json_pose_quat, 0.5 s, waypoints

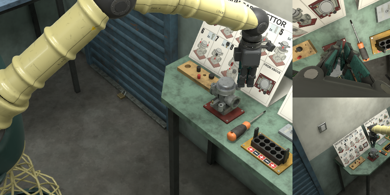R 919 -289 136, -1 1 -100, -44 -90 -1, 8. Camera 175 -1190 1051, 29 70 -65, 90 -42 -5
{"arm": {"position": [0.919, -0.289, 0.136], "rotation": [0.005, -0.974, 0.226, 0.005], "gripper": 0.008}}

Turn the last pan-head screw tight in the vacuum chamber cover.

{"arm": {"position": [0.908, -0.299, 0.134], "rotation": [-0.002, -0.831, 0.557, 0.004], "gripper": 0.023}}
